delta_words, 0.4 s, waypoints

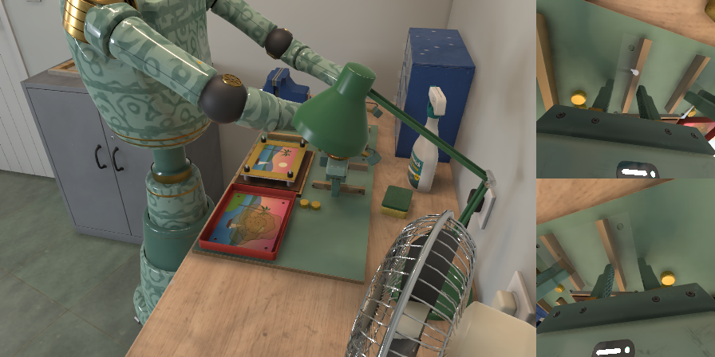R 172 609 875, 5 97 23, -25 23 -94, 42. L 211 610 1031, -5 98 -21, -24 -21 -95, 41. Base. Camera 1534, -1 56 83, 100 1 0

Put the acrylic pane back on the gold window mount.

R up 2 away 2 tipaway 0 close 3 L up 4 near 2 tipaway 0 close 1 B500500500
